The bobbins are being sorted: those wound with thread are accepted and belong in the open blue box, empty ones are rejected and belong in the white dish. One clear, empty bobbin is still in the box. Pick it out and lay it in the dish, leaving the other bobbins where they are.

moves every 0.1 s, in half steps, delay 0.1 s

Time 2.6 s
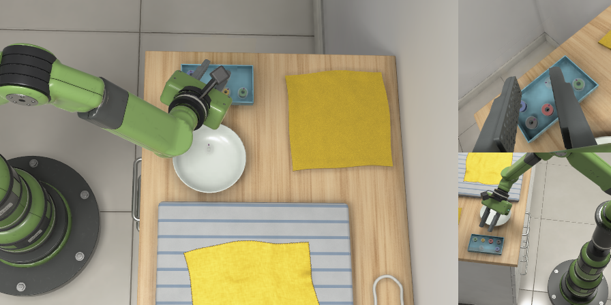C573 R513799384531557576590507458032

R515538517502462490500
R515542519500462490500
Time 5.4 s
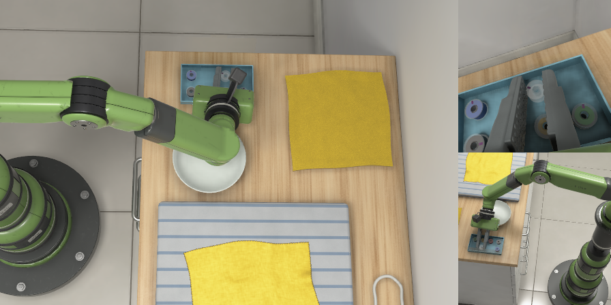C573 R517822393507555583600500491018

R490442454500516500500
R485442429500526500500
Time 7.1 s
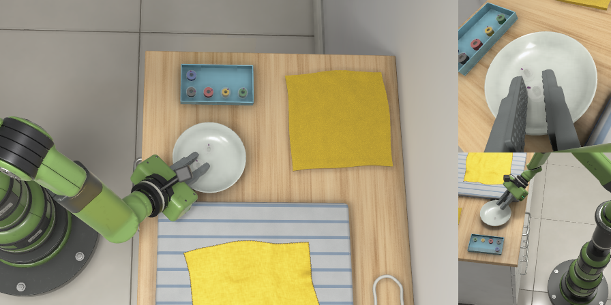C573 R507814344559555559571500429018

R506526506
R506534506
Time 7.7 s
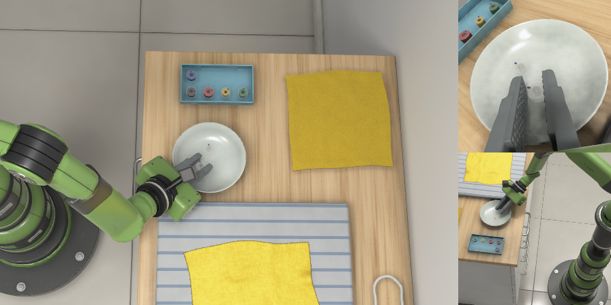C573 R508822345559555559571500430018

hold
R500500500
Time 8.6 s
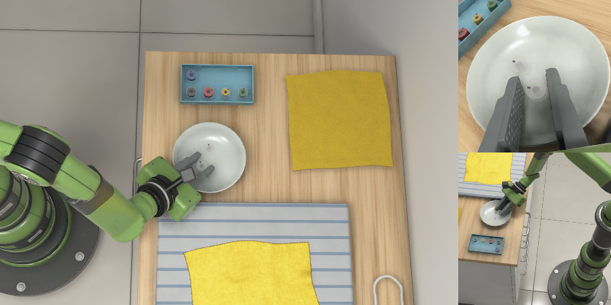C573 R508823346559555559571500430033

hold
R498492498
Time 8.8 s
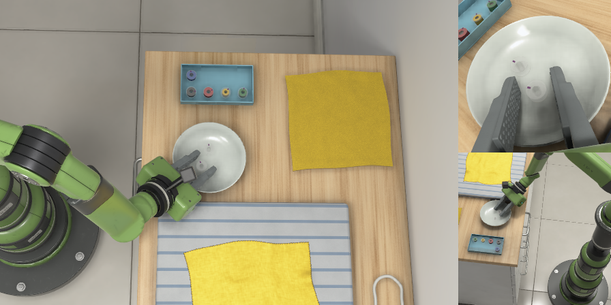C573 R508823346559555559571500430033

R496478496
R494456492
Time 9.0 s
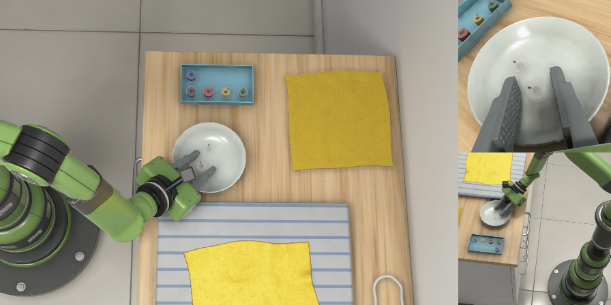C573 R508822345559555559571500429033

R490438490
R485424485
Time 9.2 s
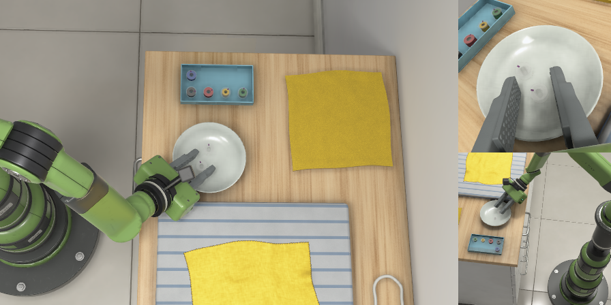C573 R508817344559555559571500429033

R483418483
R483424483
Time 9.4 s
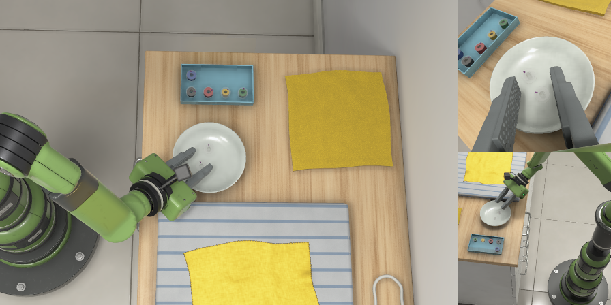C573 R506809343559555559571500429033

R485440485
R490462490
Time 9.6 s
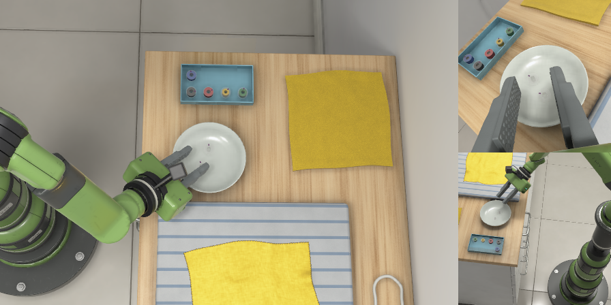C573 R504801341559555559571500429033

R496484496
hold
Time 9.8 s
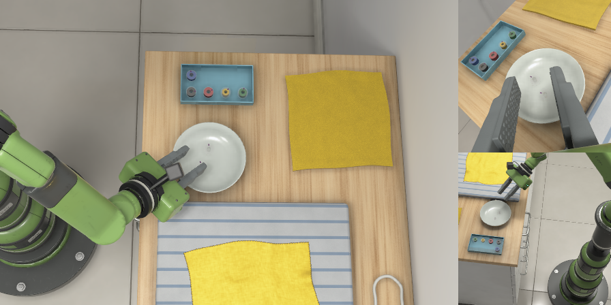C573 R503798340559555559571500429033

hold
hold
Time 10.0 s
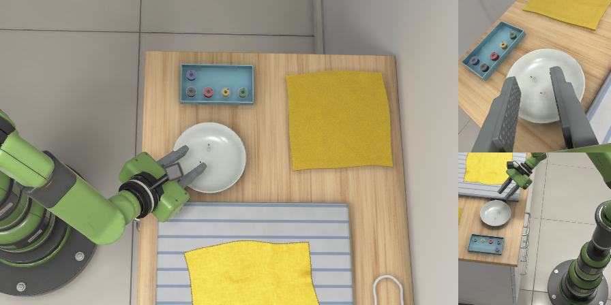C573 R503798340559555559571500429033

hold
hold
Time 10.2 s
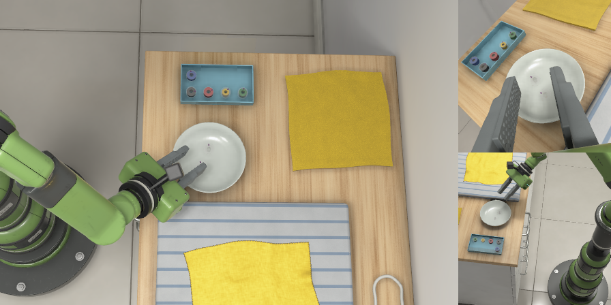C573 R503798340559555559571500429033

hold
hold
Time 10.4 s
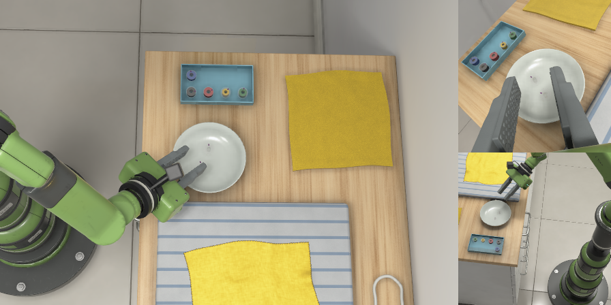C573 R503798340559555559571500430033

hold
hold
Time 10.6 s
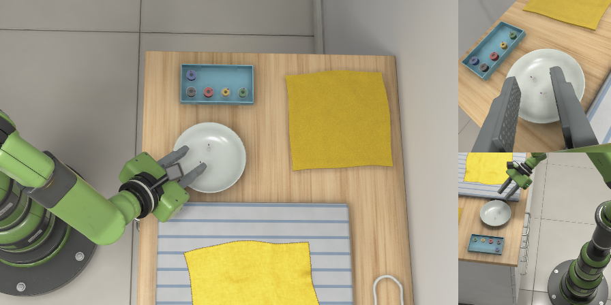C573 R503798340559555559571500430033

done
